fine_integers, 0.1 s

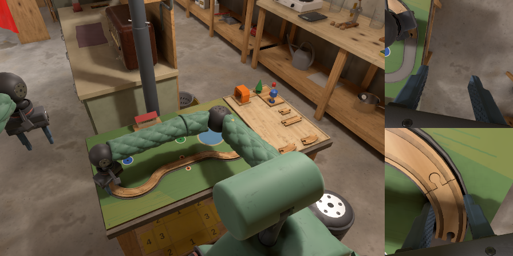R 608 318 29, 0 0 -100, -50 86 0, 39. L 621 479 364, 0 0 -100, -1 100 0, 54. Base. Camera -121 265 965, 67 -29 -68, -41 -91 -2
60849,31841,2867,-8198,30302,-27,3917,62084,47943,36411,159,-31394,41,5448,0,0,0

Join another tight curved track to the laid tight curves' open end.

60839,31848,2825,-8199,30295,-46,5417,62094,47947,36407,159,-31387,47,5448,-7,-3,0
